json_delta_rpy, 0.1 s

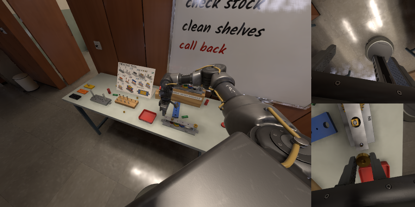R 540 -338 114, 0 0 -100, -65 76 0, 29. L 466 428 474, 0 0 -100, 0 -100 0, 110. Base. Head -28 46. Camera 121 -38 746, 61 -33 -72, -47 -88 0

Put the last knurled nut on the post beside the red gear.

{"right": {"position": {"x": -1.4, "y": -1.2, "z": -0.7}, "rotation": {"roll": 0.6, "pitch": -0.6, "yaw": 0.0}, "grip": 0.17}}
